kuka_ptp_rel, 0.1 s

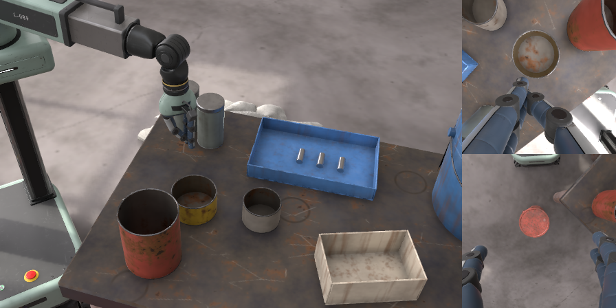R joints -16 108 235 0 -108 -74, 650 1 1154, 0 0 -100, 0 100 0, 126, tips 0 -75 146, 12 74 147, -12 74 147. L joints 37 88 123 3 -84 53, 506 496 935, 9 0 -100, 0 -100 0, 0, tips 0 -18 143, 12 -22 158, -12 -22 158. Torso joints 690. Camera 1403 112 1813, -62 37 -69, 49 87 3

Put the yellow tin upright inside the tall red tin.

L: PTP_REL {A1 -0.18, A2 -1.79, A3 8.8, A4 0.11, A5 2.00, A6 0.04}
